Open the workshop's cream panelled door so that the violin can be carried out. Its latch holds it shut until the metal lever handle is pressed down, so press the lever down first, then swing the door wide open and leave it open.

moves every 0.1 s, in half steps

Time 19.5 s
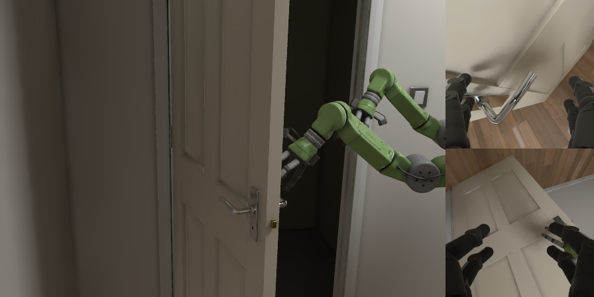C516 R608605660446574459516462409079t518452647i518547646m482547647r482453647e704606680 L540621591436576491539543582126t518574647i518425646m482426647r482574647e646613595

L423488470500504504500i500500499
Re460538504 L429490470500504504500i500502501
L435492473
L441492475500502504500
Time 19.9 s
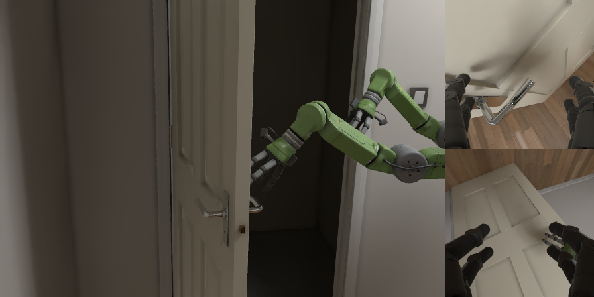C516 R609605660446573459516461409079t518452647i518547647m482547647r482453647e703607680 L524619584435575492540543581126t518574647i518425646m482426647r482574647e635605592

L449492477500502504500i500501500
L459494482500502504500
Re460536502 L476496491
Re460536502
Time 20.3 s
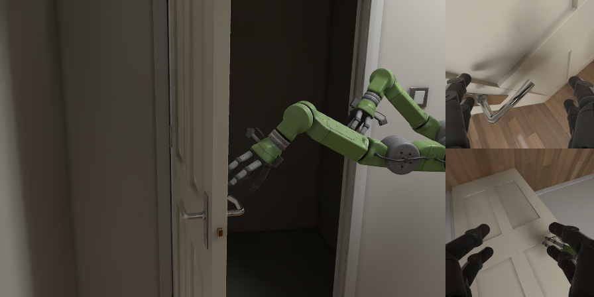C516 R609605660446573459516461409079t518452647i518547646m482547647r482453647e703607680 L514618581433574493540544580126t518574647i518426647m482426647r482574647e629598590

Re460536502
Re460536502
Re460536502
R502498500
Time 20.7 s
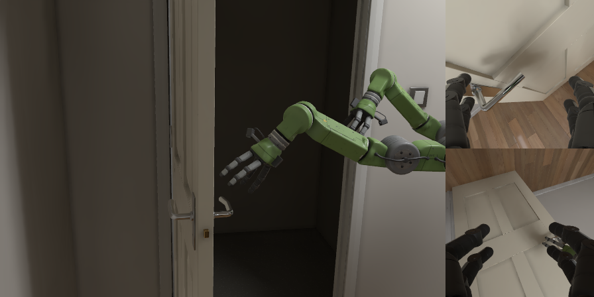C516 R609605660446573459516461409079t518452647i518547646m482547647r482453647e703607680 L514618581433574493540544580126t518574647i518426647m482426647r482574647e629599590

hold
Re488508501 L508498500e498496500
L526500501
L548502505
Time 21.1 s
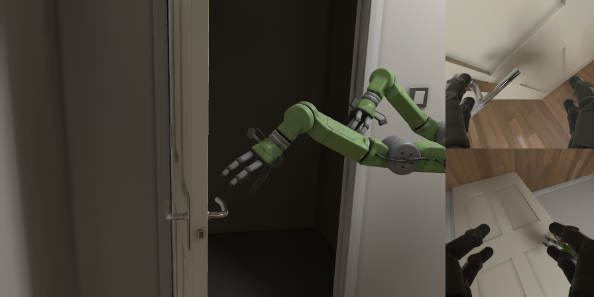C516 R608605660446573459516461409079t518452647i518547646m482547647r482453647e702608680 L516619581433574493540544580126t518574647i518426646m482426647r482574647e630600590

L570504506
L586508507
L596512507
L598512507
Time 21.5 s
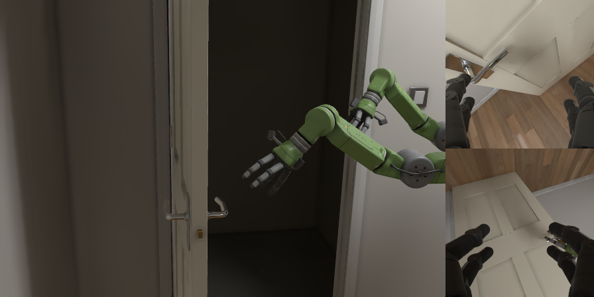C516 R609605660446573459516461409079t518452647i518547646m482547647r482453647e702608680 L532621582433573493540544580126t518574647i518426646m482426647r482574647e643610591

L594512507
L586510507
L568508506
L548506505
